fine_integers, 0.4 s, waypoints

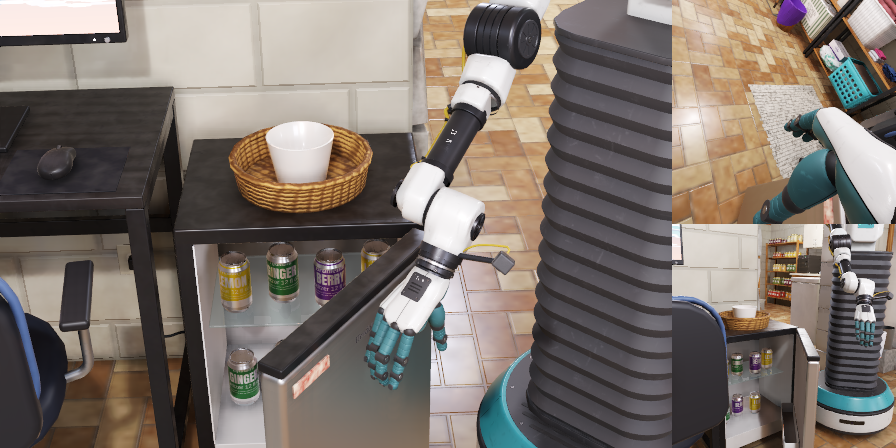R 606 -27 679, 0 0 -100, 100 0 0, 96, tips 15 -12 123, 21 106 124, 4 106 125, -13 107 122, -28 104 102. Camera 1595 800 1664, -61 -61 -50, -69 72 -3
60628,-2664,67902,-22219,-22186,30,9600,1493,-1202,12307,2112,10564,12424,394,10633,12532,-1256,10668,12163,-2815,10436,10223

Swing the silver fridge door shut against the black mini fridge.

60005,-2642,63061,-22757,-21565,-345,9600,1492,-1200,12307,2113,10562,12425,393,10631,12533,-1256,10666,12164,-2815,10434,10224
